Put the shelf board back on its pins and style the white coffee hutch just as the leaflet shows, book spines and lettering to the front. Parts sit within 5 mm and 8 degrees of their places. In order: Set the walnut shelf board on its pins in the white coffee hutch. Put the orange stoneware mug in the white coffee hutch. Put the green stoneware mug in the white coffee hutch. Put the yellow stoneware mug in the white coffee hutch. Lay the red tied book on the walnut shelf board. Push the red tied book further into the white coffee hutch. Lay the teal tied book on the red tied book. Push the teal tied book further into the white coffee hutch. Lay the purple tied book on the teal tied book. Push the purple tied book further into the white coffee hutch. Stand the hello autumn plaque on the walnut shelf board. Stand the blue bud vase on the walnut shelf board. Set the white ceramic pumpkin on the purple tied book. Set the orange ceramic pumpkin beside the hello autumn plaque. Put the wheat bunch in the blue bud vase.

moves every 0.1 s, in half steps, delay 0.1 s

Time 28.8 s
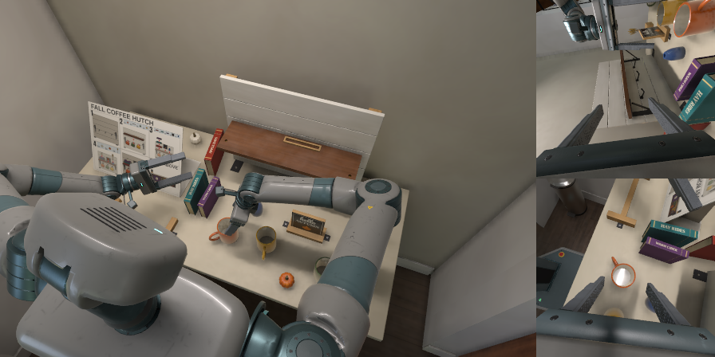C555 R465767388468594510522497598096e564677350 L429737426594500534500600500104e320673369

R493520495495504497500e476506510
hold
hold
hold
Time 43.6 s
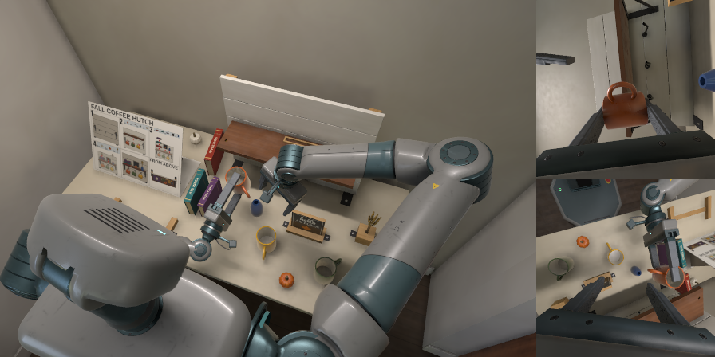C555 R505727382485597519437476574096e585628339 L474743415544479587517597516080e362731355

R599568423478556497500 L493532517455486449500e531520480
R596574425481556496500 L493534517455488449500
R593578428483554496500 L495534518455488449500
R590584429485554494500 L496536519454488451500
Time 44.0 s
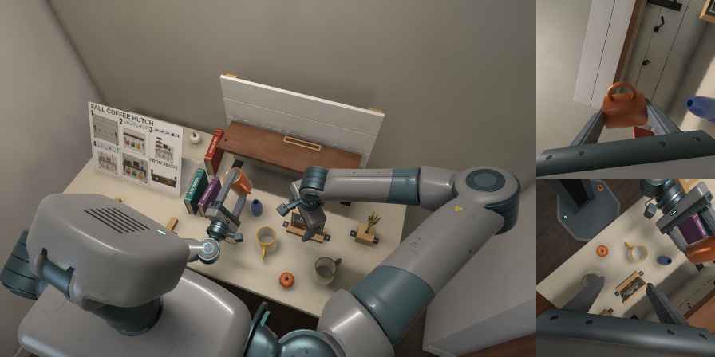C555 R523740368491599511468487594096e596635328 L473750419532494594547588490080e368736350

R584588431486550493500 L499536523454488451500
R579590435487548491500e530554457 L501536527454486451500e522510496
R570590444488542492500e522552464 L503536531453486453500e524506504
R557588457492534494500e514552473 L507538536451486454500e525504510
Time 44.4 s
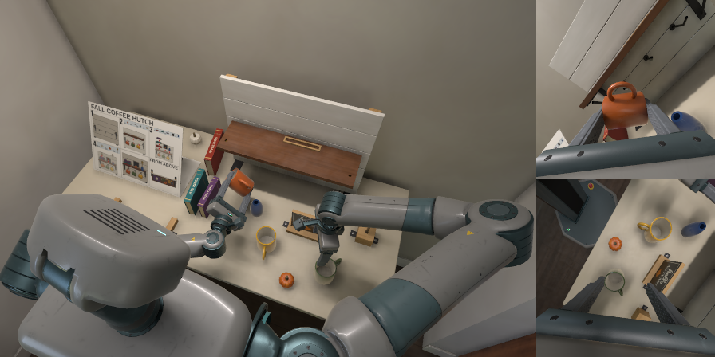C555 R539756356497600503500497600096e604646318 L473757423525514596572563471080e371738347

R538574470495522497500e508550481 L510540541450484456500e529502515
R517552483498512496500e502544489 L510542548451484459500
R506530492e499534494 L515538552453486465500
L517532556462488474500
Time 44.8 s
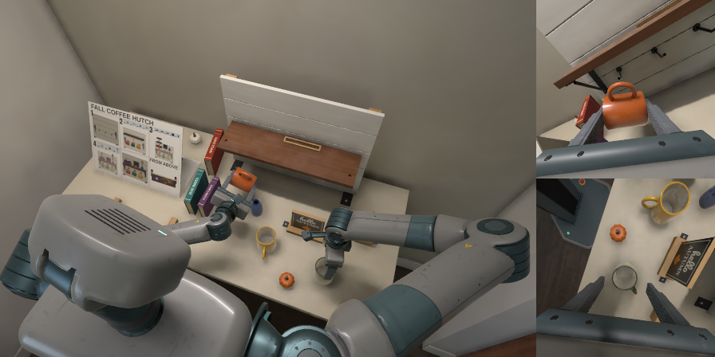C555 R545769350500600500513500599096e606655313 L475765432523538590588530464080e376739349

L517522556474492485500
L517514553487494491500
L515506545493498495500
L510502531
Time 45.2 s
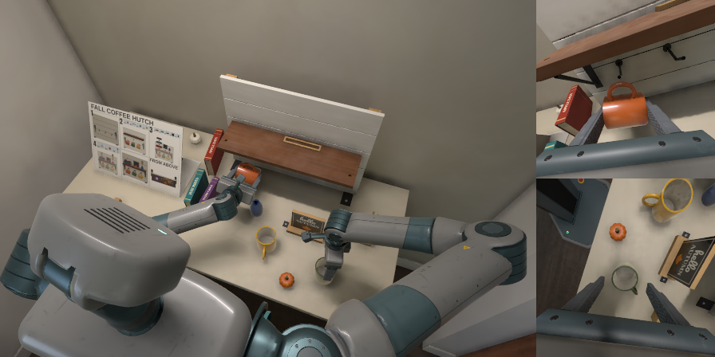C555 R545770351500600500513500599096e606657313 L479770442523549584593516466080e383737355

L505498518
hold
L499496502
hold
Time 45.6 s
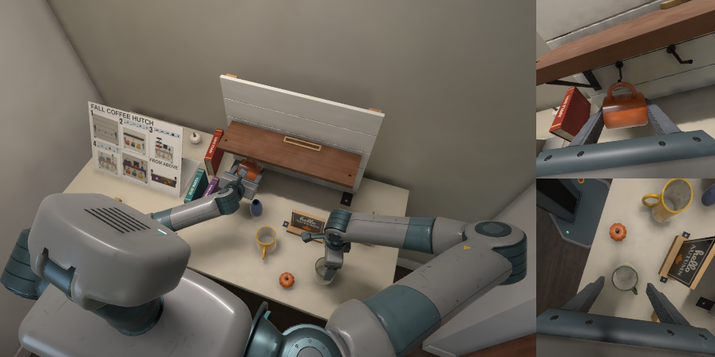C555 R545770350500600500513500599096e606657313 L480771446523550583593515465080e385736357

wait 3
R496498499 L497496498
L496496499
hold
R498498499
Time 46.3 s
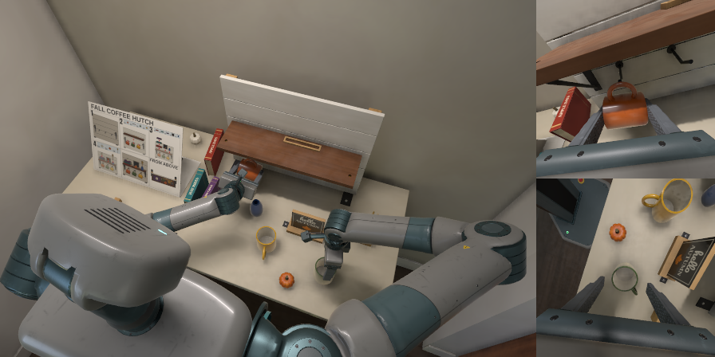C555 R545770351500600500513500599096e606657313 L480770446523550584593515465080e385736357

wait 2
L503496507
L506496516
L512496532e520490524
L513500541502500501500e525488527
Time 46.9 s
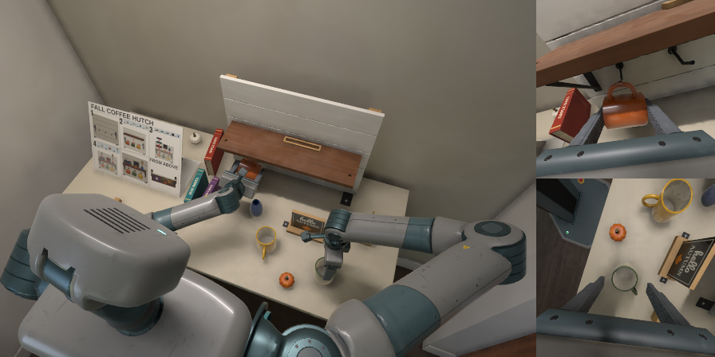C555 R545770351500600500513500599096e606657313 L480770447523550584593515465080e386736358

L513506541e528488527
L512510535
L509514526
L506514519
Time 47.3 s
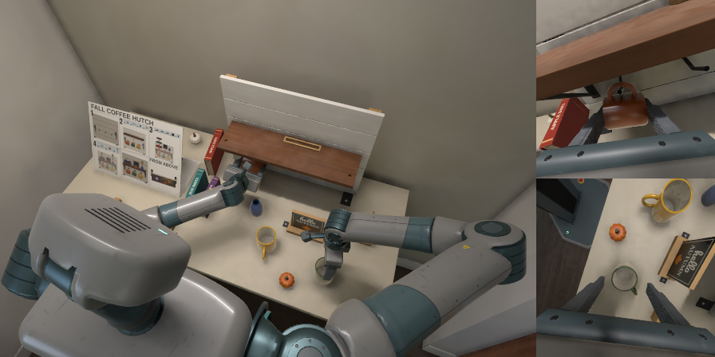C555 R545770351500600500513500599096e606657313 L483772455523549584592516465080e390734362

L503512509
L499510502
L498504499
L497502498501500498518
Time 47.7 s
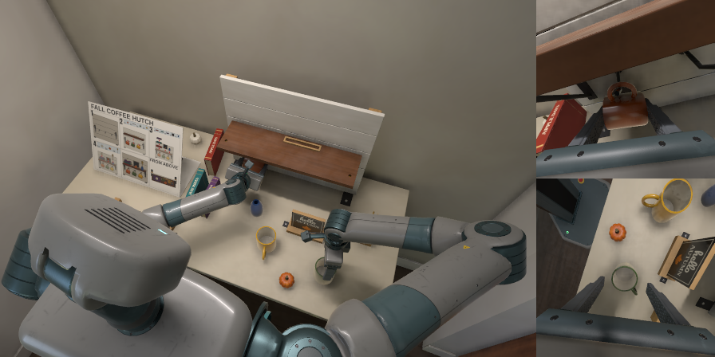C555 R545770351500600500513500599096e606657313 L484775458523549584592516465080e393734363

L497500498
hold
hold
L498498499
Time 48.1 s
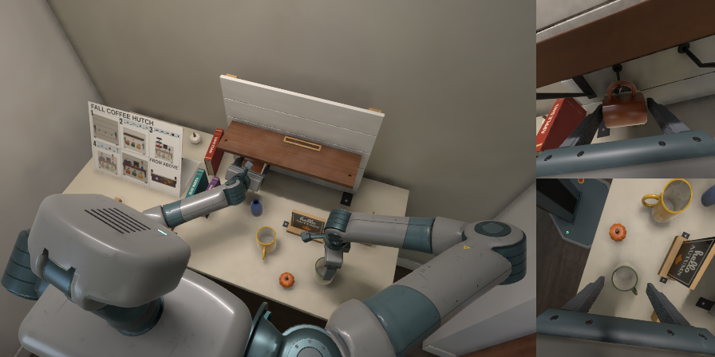C555 R545770351500600500513500599096e606657313 L484775458523549584593515465098e393734363

hold
hold
R497510498
R498526496500498500500
R498550496
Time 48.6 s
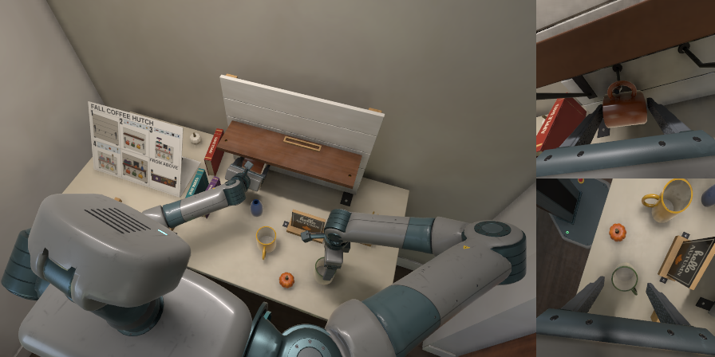C555 R545770351500600500513500599096e606658313 L484775458523549584593515465098e393734363

R498566496
R497570498
R497564498
R498546499
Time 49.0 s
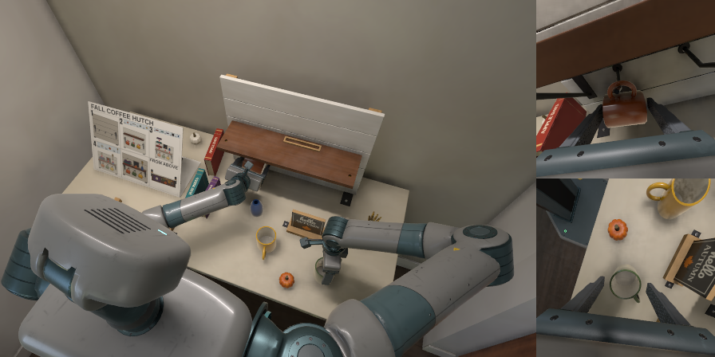C555 R545781350500600500512500599096e604665314 L484775458523549584593515465098e393734363

R498528499
R498512499
hold
hold
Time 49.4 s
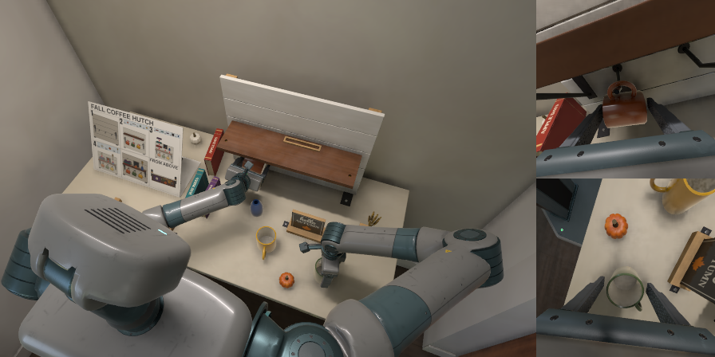C555 R545788350500600500512500599096e602670315 L484775458523549584593515465098e393734363

R498498499
hold
R498498499500500500460
R498498499500500500460
R498498499500500500460
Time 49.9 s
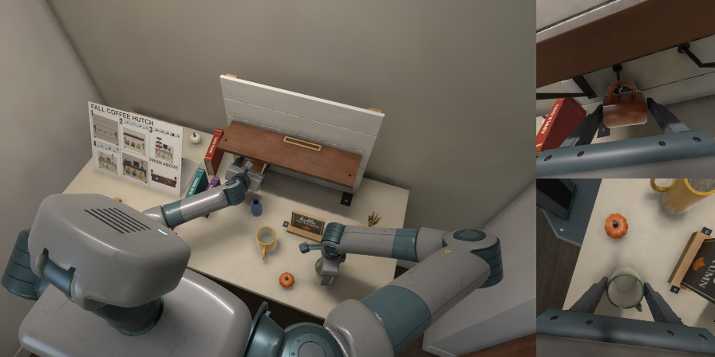C555 R545789350500600500513500599070e602670315 L484775458523549584593515465098e393734363

R498498499500500500490
R498496499500500500490
R498490499500500500490 L497494491
R498480499 L494486481
R497460501500502500500e504472505 L489476463
R496440502499506497500 L486466447
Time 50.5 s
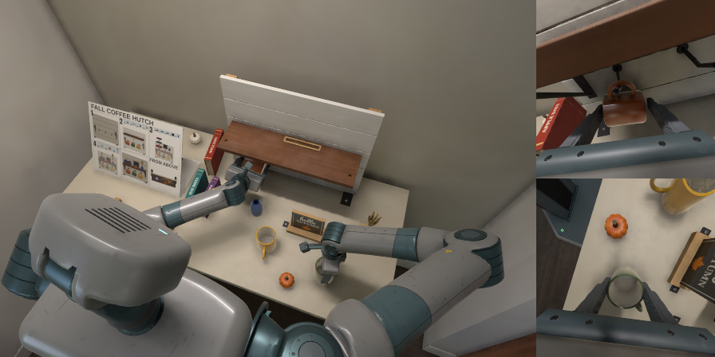C555 R545787350500600500513500599070e603669315 L484774456523549584593515465098e392735362

R491418513499518494500 L482460431503500502500e468508480
R484404523497532491500 L484456421507502505506
R479394541496546488500 L490450408515504513500
R476392559497556483500 L498450397524508521500
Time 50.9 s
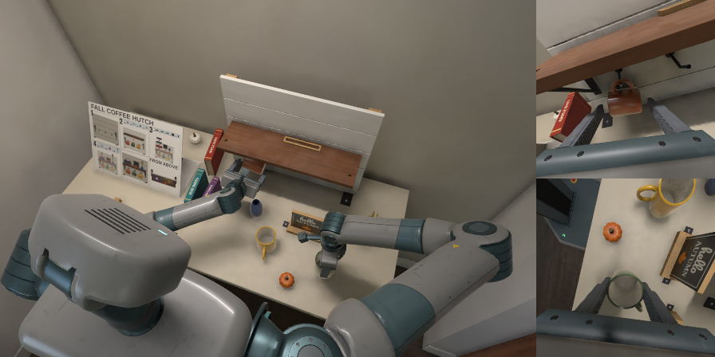C555 R544774352502600499523500597070e603661317 L481767445523548585592517465104e386736358

R475396575498560482500e453446575 L508446386536510529500e495522455
R474404587499562480500e440448583 L514446378543512537500e502522455
R473412596500562478500e430452588 L518444372546514539500e508522457
R470420600501562477500e420460588 L522442369546514542500e510520458
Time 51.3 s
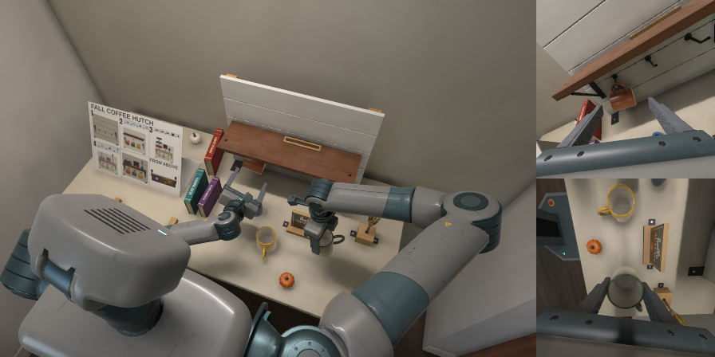C555 R540756365512599495557497582070e596652329 L482758425522534591585539465104e383740350

R463428603503560475500e406466591 L525442369544516542500e513518463
R453434604505560475500e394472590 L530440372543516544500e517514468
R439446596508560471500e380480590 L536440377540518540500e519512476
R424454586512558469500e367488588 L542440390537520538500
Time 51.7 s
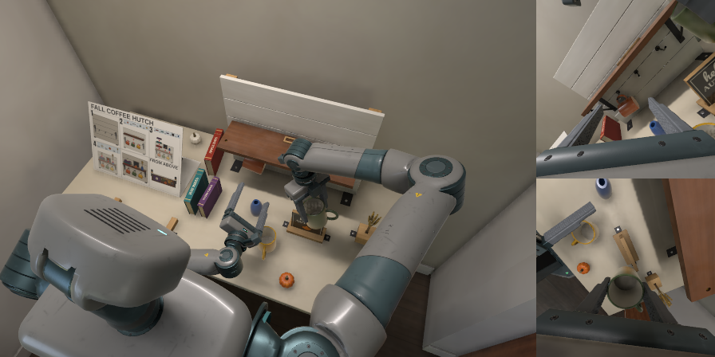C555 R534742384524596488583486554070e580645345 L486748401524514596567569473104e385743342

R406468566514556469500e357498581 L543448423528518529500
R394480548517554468500e352506570 L541458458521514522500
R389492528518546471500e353510559 L531474490
R394496512515538474500 L520486506505506506500
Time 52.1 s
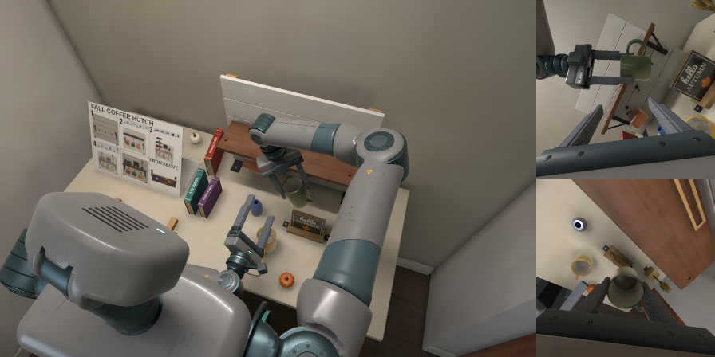C555 R518736398537591483592466519070e555644361 L493738386533501594549585481104e389744341

R418498502514528480500
R445500496509518487500
R473500493
hold
